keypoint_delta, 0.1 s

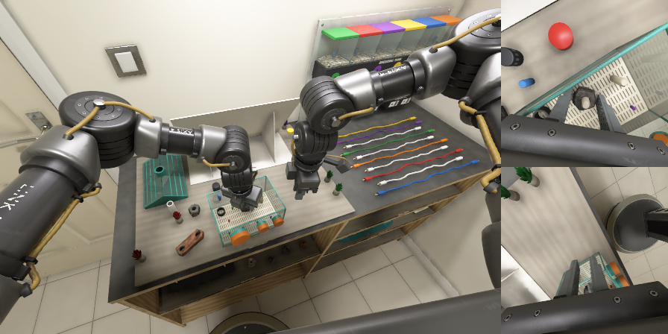R 137 503 347, 0 100 0, 2 0 -100, 19. L -18 599 363, 7 98 16, 92 0 -39, 42. Base. Head -9 49. Camera 1463, 0 75 66, 100 0 0

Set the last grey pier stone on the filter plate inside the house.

R505496495496500500503500501 L500486500500500500500500500 B500500500
